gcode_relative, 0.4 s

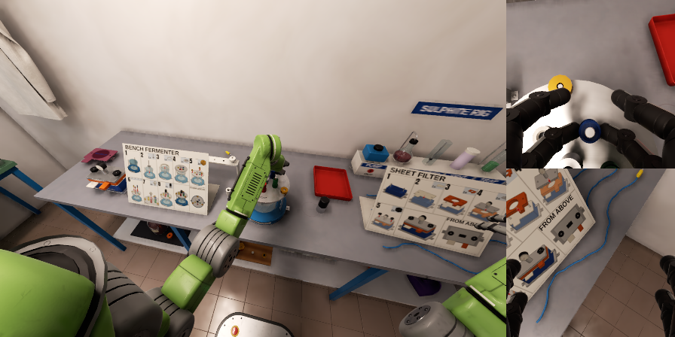R 425 -612 1119, 33 -47 -82, -82 -57 0, 126, tips 18 -74 147, 18 74 147, -18 74 147, -18 -74 147. L 662 40 1040, 55 -9 -83, -16 -99 0, 38, tips 18 27 147, 18 -27 147, -18 -16 145, -18 15 145. Base. Camera 113 15 1572, 69 15 -70, 21 -98 0

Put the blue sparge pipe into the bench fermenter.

T2 G91 G1 X0.0 Y0.0 Z0.0 A0.0 B0.0 C0.0 S42.8
T2 M100 (thumb) 0.0 3.2 0.0
T2 M100 (index) 0.0 -3.8 0.0
T2 M100 (middle) 0.0 -19.1 7.1
T2 M100 (ring) 0.0 17.7 6.7
